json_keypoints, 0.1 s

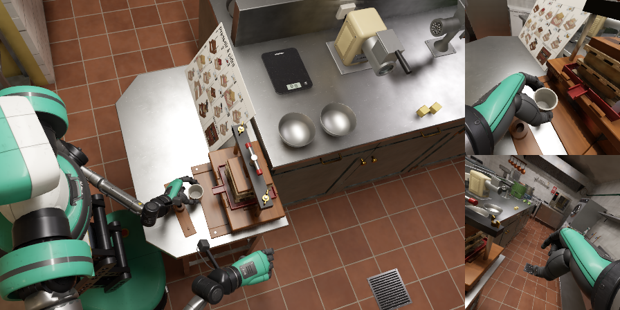R 520 -288 305, 41 20 -89, 91 0 42, 28, tips 15 17 124, 15 77 126, 7 43 74, -10 40 66, -21 39 60. L 417 23 70, 70 -15 -69, -20 -98 0, 46, tips 15 -15 124, 24 -76 125, 6 -76 125, -10 -43 56, -22 -42 51. Base. Camera 287 -432 1424, 20 37 -90, 95 -30 9
{"right": {"points": [469.9, -311.7, 411.3, 497.9, -287.7, 294.7, 541.3, -287.6, 315.0], "thumb": [15.0, 17.2, 124.4], "index": [14.6, 77.0, 125.8], "middle": [6.5, 43.3, 74.4], "ring": [-9.9, 40.3, 66.2], "little": [-21.0, 39.3, 59.7]}, "left": {"points": [332.2, 40.1, 153.7, 410.2, -9.8, 70.5, 423.3, 55.0, 70.2], "thumb": [15.2, -15.5, 124.3], "index": [24.1, -76.5, 125.4], "middle": [6.5, -76.5, 125.4], "ring": [-10.0, -42.6, 55.8], "little": [-22.0, -41.6, 50.7]}, "base": [0.0, 0.0, 0.000]}

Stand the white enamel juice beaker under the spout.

{"right": {"points": [469.7, -311.5, 411.4, 497.6, -287.4, 294.7, 541.2, -287.3, 315.1], "thumb": [15.2, 17.9, 124.4], "index": [14.6, 76.8, 125.9], "middle": [6.5, 43.3, 73.7], "ring": [-9.9, 40.1, 65.8], "little": [-20.7, 39.3, 59.8]}, "left": {"points": [351.9, 25.2, 145.3, 430.4, -18.6, 61.8, 441.0, 31.5, 61.2], "thumb": [16.4, -29.8, 122.5], "index": [23.5, -68.9, 124.3], "middle": [6.2, -68.8, 123.8], "ring": [-10.5, -42.1, 56.3], "little": [-21.7, -41.6, 50.6]}, "base": [-0.1, 0.0, 0.000]}
